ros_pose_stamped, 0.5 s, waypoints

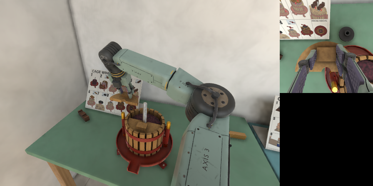R 786 273 271, 43 -1 -90, -4 -100 -1, 43. Base. Camera 242 27 615, 82 26 -51, 30 -95 0
pose: {position: {x: 0.7855, y: 0.2732, z: 0.2707}, orientation: {x: -0.975, y: 0.020, z: -0.223, w: 0.002}}
gripper: {position: 0.0434}
base: {forward: 0.0000, left: 0.0000, turn_left: 0.000}

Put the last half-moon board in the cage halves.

pose: {position: {x: 0.7546, y: 0.1565, z: 0.2633}, orientation: {x: -0.976, y: 0.004, z: -0.220, w: 0.001}}
gripper: {position: 0.0338}
